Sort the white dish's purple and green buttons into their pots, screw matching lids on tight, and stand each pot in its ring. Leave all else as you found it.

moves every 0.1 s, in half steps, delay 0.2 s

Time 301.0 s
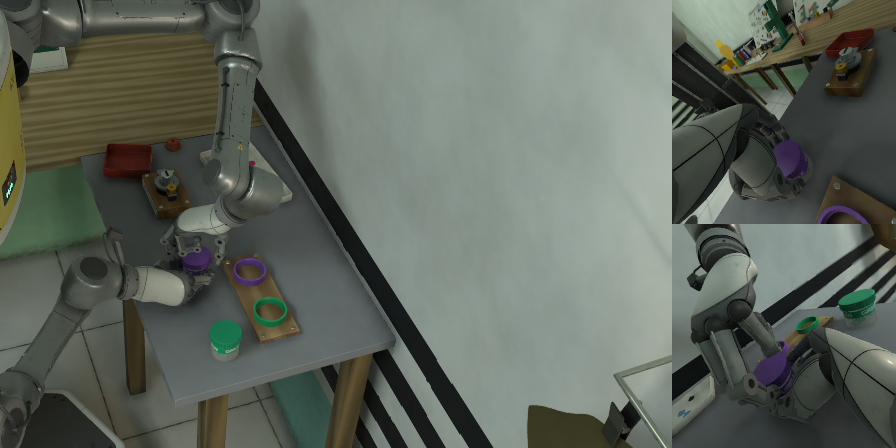C542 R474833578540543581590500456029t513518634i519578636m507549568r489547560e405815467 L474825579500600500599500485063t512489634i526410635m507411635r489455563e479725639

Rt500530493 L497496499500464500500m500501500r500501505e489496525
Rt500530493 L498496501500436500500r500501504
Rt500530493 L498498501500412500500
Rt500530493 L498500501500398500500e453496577
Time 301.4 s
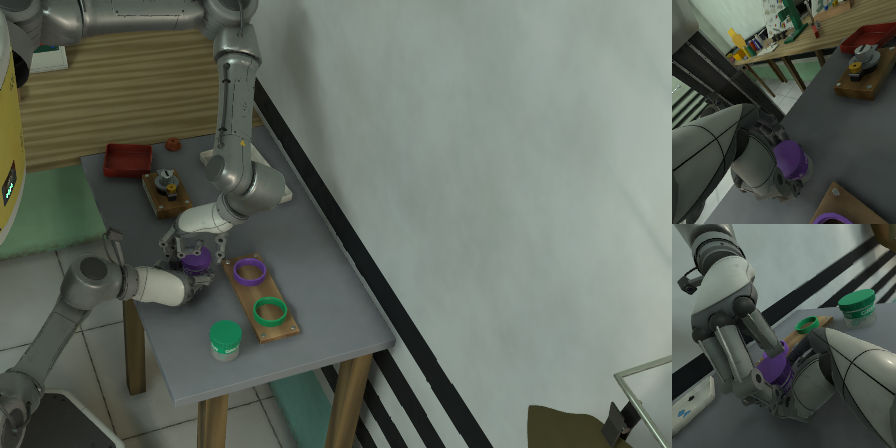C542 R474833578540543581590500456029t513518634i519578636m507549568r489547560e405815467 L474824579500600500600500504063t512489634i525410635m507409635r489456570e478725642

Rt500530493 L498498501500394500500
Rt500530493 L497498499499398498500e450480570
Rt501530493 L497500499499406498500
Rt501530493 L500498500499414498500
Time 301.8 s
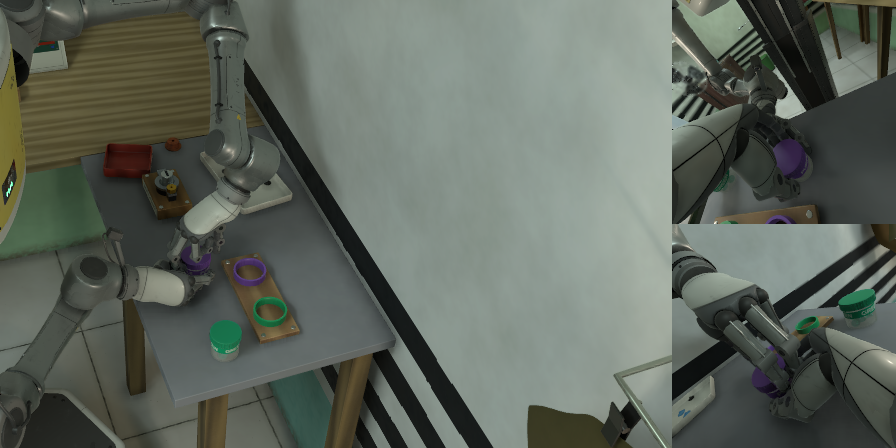C542 R474833578540543581590500456029t513518634i519578635m507549568r489547560e405814467 L474824579500600501570499572063t512489634i525410635m507409635r489456571e468723657

Rt501530493 L497498499497422499500e449510553
Rt501530493i501472492 L494498496496430500500e421564569
Rt501530493 L492498497497430497500
Rt502530493 L497498497498420496500
